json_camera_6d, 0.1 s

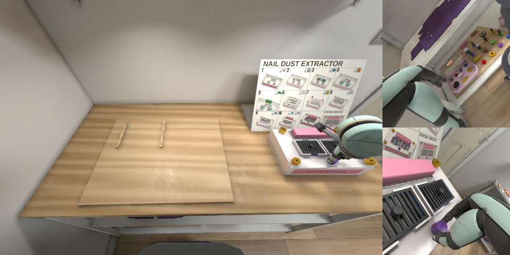R 475 107 476, 0 66 75, 96 -20 18, 8, tips 13 25 104, 13 54 105, 5 37 53. L -331 634 564, 0 66 75, 0 75 -66, 81, tips 13 10 103, 18 -89 104, 3 -89 105. Base. Head 0 38. Camera 1312, 0 -66 -75
{"right": {"position": [0.475, 0.107, 0.476], "rotation": [-0.268, -0.721, 0.639, 0.964, -0.199, 0.179], "gripper": 0.008, "thumb": [0.013, 0.025, 0.104], "index": [0.013, 0.054, 0.105], "middle": [0.005, 0.037, 0.053]}, "left": {"position": [-0.331, 0.634, 0.564], "rotation": [1.000, 0.002, 0.001, -0.001, 0.748, -0.663], "gripper": 0.081, "thumb": [0.013, 0.010, 0.103], "index": [0.018, -0.089, 0.104], "middle": [0.003, -0.089, 0.105]}, "base": [0.000, 0.000, 0.000], "head": [0.000, 0.662]}

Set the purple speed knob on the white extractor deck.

{"right": {"position": [0.474, 0.110, 0.479], "rotation": [-0.268, -0.721, 0.639, 0.963, -0.199, 0.179], "gripper": 0.000, "thumb": [0.014, 0.038, 0.100], "index": [0.015, 0.042, 0.101], "middle": [0.005, 0.037, 0.054]}, "left": {"position": [-0.331, 0.634, 0.564], "rotation": [1.000, 0.001, 0.000, -0.001, 0.748, -0.663], "gripper": 0.081, "thumb": [0.013, 0.010, 0.103], "index": [0.018, -0.089, 0.104], "middle": [0.003, -0.089, 0.105]}, "base": [0.000, 0.000, 0.001], "head": [0.000, 0.662]}
